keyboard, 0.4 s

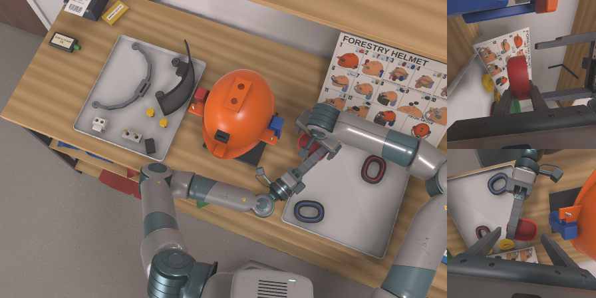R 191 1457 502, 3 99 10, -74 -5 67, 110. L 228 1510 498, 75 -11 65, -5 -99 -12, 36. Base. Camera 1657, -5 95 32, 100 6 0

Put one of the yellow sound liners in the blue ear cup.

R> d56 f6 w32 k3 q11 l1 x10 L> a86 f29 s28 i6 q6 j10 x6
